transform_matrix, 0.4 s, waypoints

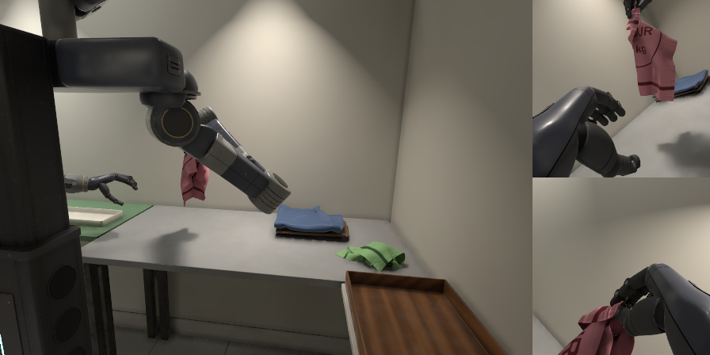R 512 -80 1174, 63 33 -71, 63 33 71, 0, tips 16 49 121, 24 57 125, 4 55 125, -12 51 122, -28 52 110. L 454 166 952, 31 -64 -70, -55 48 -69, 59, tips 15 -10 125, 21 -84 126, 4 -84 125, -13 -84 122, -28 -87 110. Base. Camera -549 -515 1259, 97 14 -21, 15 -99 2
right matrix: -0.463 0.626 0.628 0.512 0.887 0.328 0.326 -0.080 -0.002 0.707 -0.707 1.174; gripper: 0.000; thumb: 0.016 0.049 0.121; index: 0.024 0.057 0.125; middle: 0.004 0.055 0.125; ring: -0.012 0.051 0.122; little: -0.028 0.052 0.110
left matrix: -0.778 -0.545 0.312 0.454 -0.595 0.480 -0.645 0.166 0.202 -0.688 -0.698 0.952; gripper: 0.059; thumb: 0.015 -0.010 0.125; index: 0.021 -0.084 0.126; middle: 0.004 -0.084 0.125; ring: -0.013 -0.084 0.122; little: -0.028 -0.087 0.110
base: 0.000 0.000 0.000

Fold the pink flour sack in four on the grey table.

right matrix: -0.384 0.649 0.657 0.523 0.923 0.275 0.268 -0.071 -0.007 0.709 -0.705 1.180; thumb: 0.020 0.075 0.105; index: 0.020 0.037 0.117; middle: 0.004 0.045 0.120; ring: -0.012 0.053 0.122; little: -0.028 0.053 0.110
left matrix: -0.693 -0.648 0.315 0.465 -0.618 0.309 -0.723 0.154 0.372 -0.696 -0.614 0.952; index: 0.021 -0.083 0.126; middle: 0.004 -0.085 0.125; ring: -0.013 -0.085 0.122; little: -0.028 -0.086 0.110
